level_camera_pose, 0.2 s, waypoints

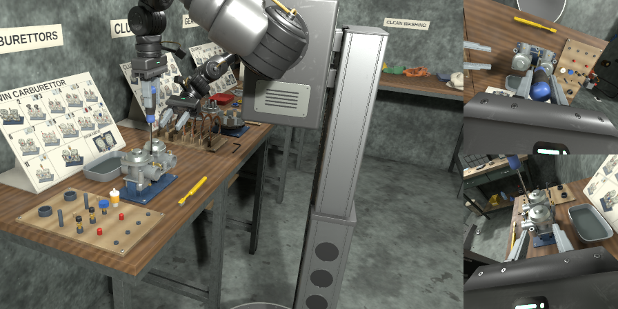R -173 420 1186, -33 42 -84, -93 0 37, 48. L -200 296 1018, 4 100 -1, -31 0 -95, 33. Base. Camera 1428, 3 40 92, 100 -6 0
R457605547467542416407500537048 L450574504504600499469500405033 B500500500

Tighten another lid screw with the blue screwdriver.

L450575504504600499469500405000
